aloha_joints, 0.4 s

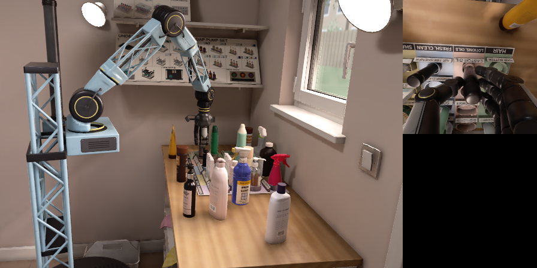R joints 5 40 25 109 -23 35 -43, 674 172 129, 1 5 -100, 23 97 5, 30, tips 0 -25 175, 30 18 177, 0 28 179, -30 19 177. Torso joints 571. Camera -28 -1454 644, 38 89 -25, 92 -38 4
[0.083, 0.697, 0.435, 1.895, -0.405, 0.612, -0.743, 0.20, 0.000, -0.025, 0.175, 0.030, 0.018, 0.177, 0.000, 0.028, 0.179, -0.030, 0.019, 0.177, 0.571]

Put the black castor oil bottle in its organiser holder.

[0.080, 0.726, 0.421, 1.902, -0.416, 0.574, -0.742, 0.10, 0.000, -0.018, 0.174, 0.030, 0.018, 0.177, 0.000, 0.015, 0.175, -0.030, 0.018, 0.177, 0.571]
